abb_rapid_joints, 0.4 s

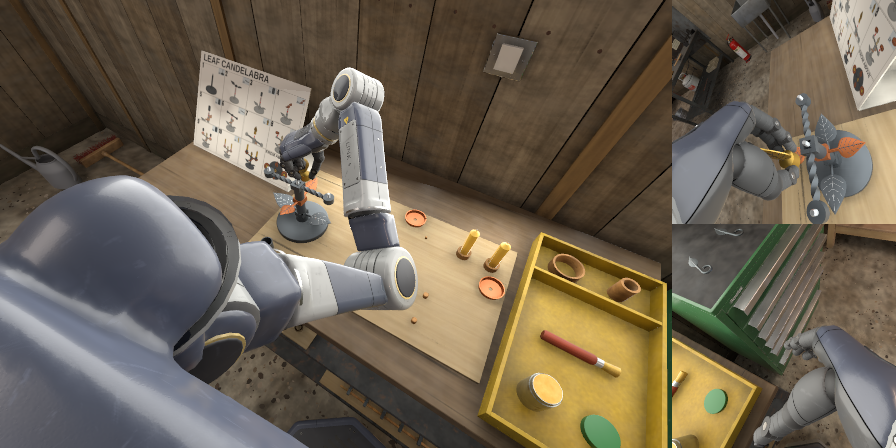R joints 82 5 -7 131 36 -110 35, 288 -407 204, 51 47 -72, 33 -88 -34, 96, tips 15 -12 123, 21 106 124, 4 106 125, -13 107 122, -28 104 102. L joints -11 53 48 84 -78 -103 60, 440 449 211, 0 0 -100, 47 -88 0, 13, tips 15 -30 124, 24 -58 125, 6 -58 125, -10 -43 56, -22 -42 51. Torso joints 655. Base. Head 41 51. Camera 90 49 689, 47 41 -78, 66 -75 0
T_ROB_R: MoveAbsJ [82.0,5.2,-7.1,130.8,36.1,-110.2,35.1], vmax, fine, tool0;
T_ROB_R: g_MoveTo 96.0;
T_ROB_R: Set_thumb [14.9,-12.0,123.1];
T_ROB_R: Set_index [21.1,105.6,124.2];
T_ROB_R: Set_middle [3.9,106.3,125.3];
T_ROB_R: Set_ring [-12.6,106.7,121.6];
T_ROB_R: Set_little [-28.2,104.4,102.2];
T_ROB_L: MoveAbsJ [-11.1,53.4,47.6,83.6,-78.1,-102.9,59.8], vmax, fine, tool0;
T_ROB_L: g_MoveTo 13.0;
T_ROB_L: Set_thumb [14.8,-29.9,123.5];
T_ROB_L: Set_index [23.6,-57.9,125.2];
T_ROB_L: Set_middle [5.9,-57.8,125.3];
T_ROB_L: Set_ring [-9.8,-42.7,56.0];
T_ROB_L: Set_little [-21.9,-42.1,51.0];
Set_torso [654.5];
Set_base [0.0,0.0,0.0];
Set_head [41.0,51.5];

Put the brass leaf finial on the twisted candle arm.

T_ROB_R: MoveAbsJ [82.0,5.3,-7.1,130.8,36.1,-110.3,35.0], vmax, fine, tool0;
T_ROB_L: MoveAbsJ [-5.3,55.8,48.5,75.3,-79.3,-102.5,68.6], vmax, fine, tool0;
T_ROB_L: g_MoveTo 0.0;
T_ROB_L: Set_thumb [14.7,-41.8,119.9];
T_ROB_L: Set_index [23.0,-51.9,123.2];
T_ROB_L: Set_middle [5.5,-51.5,123.0];
T_ROB_L: Set_ring [-9.9,-42.9,56.0];
T_ROB_L: Set_little [-21.6,-42.1,50.9];
Set_head [40.9,51.5];
